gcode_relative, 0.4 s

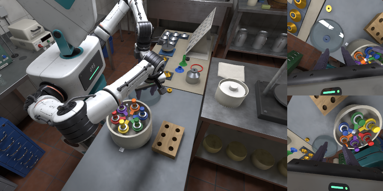R 396 -10 1086, -20 27 -94, -81 -58 1, 60. L 346 140 1074, -6 -4 -100, 56 -83 0, 49. Base. Camera 537 -521 1654, -19 65 -73, 97 23 -4

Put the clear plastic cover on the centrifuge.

T1 G91 G1 X-19.1 Y91.8 Z-11.1 A0.1 B-0.2 C-6.2 S60.2
T2 G91 G1 X26.3 Y86.1 Z-16.7 A0.7 B-1.2 C4.5 S48.5
